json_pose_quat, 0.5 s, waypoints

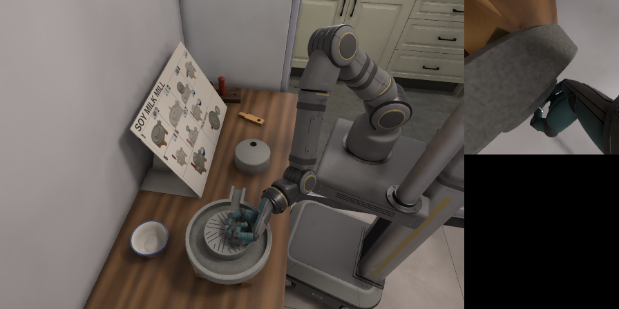R 314 476 144, 87 50 -3, -50 86 -8, 1, tips 15 28 90, 16 46 92, 5 38 54. Base. Camera 157 753 761, 29 -59 -75, -90 -43 -1
{"arm": {"position": [0.314, 0.476, 0.144], "rotation": [0.680, -0.211, 0.686, 0.152], "gripper": 0.001, "thumb": [0.015, 0.028, 0.090], "index": [0.016, 0.046, 0.092], "middle": [0.005, 0.038, 0.054]}, "base": [0.000, 0.000, 0.000]}

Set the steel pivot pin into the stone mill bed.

{"arm": {"position": [0.314, 0.476, 0.143], "gripper": 0.012, "thumb": [0.014, 0.019, 0.092], "index": [0.015, 0.058, 0.092], "middle": [0.005, 0.037, 0.057]}}
